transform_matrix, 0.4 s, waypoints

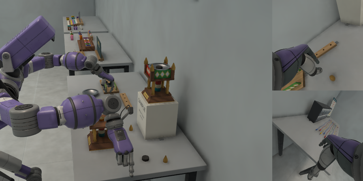R 538 -527 170, 1 1 -100, 19 -98 -1, 72, tips 15 -12 123, 15 106 124, 6 43 75, -10 40 66. L 611 343 86, 0 1 -100, -100 0 0, 7, tips 15 -31 124, 15 -62 125, 7 -44 74, -10 -40 66. Base. Camera 358 -1359 833, 23 89 -40, 97 -24 2
right matrix: 0.982 0.189 0.007 0.538 0.189 -0.982 0.010 -0.527 0.009 -0.008 -1.000 0.170; gripper: 0.072; thumb: 0.015 -0.012 0.123; index: 0.015 0.106 0.124; middle: 0.006 0.043 0.075; ring: -0.010 0.040 0.066
left matrix: 0.001 -1.000 -0.005 0.611 -1.000 -0.001 0.007 0.343 -0.007 0.005 -1.000 0.086; gripper: 0.007; thumb: 0.015 -0.031 0.124; index: 0.015 -0.062 0.125; middle: 0.007 -0.044 0.074; ring: -0.010 -0.040 0.066
base: 0.000 0.000 0.000

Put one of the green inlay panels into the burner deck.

right matrix: 0.980 0.197 0.008 0.538 0.197 -0.980 0.006 -0.526 0.009 -0.004 -1.000 0.170; index: 0.016 0.105 0.124; middle: 0.006 0.043 0.074
left matrix: 0.001 -1.000 -0.008 0.611 -1.000 -0.002 0.004 0.344 -0.004 0.008 -1.000 0.085; index: 0.016 -0.062 0.125
base: 0.037 0.061 0.001
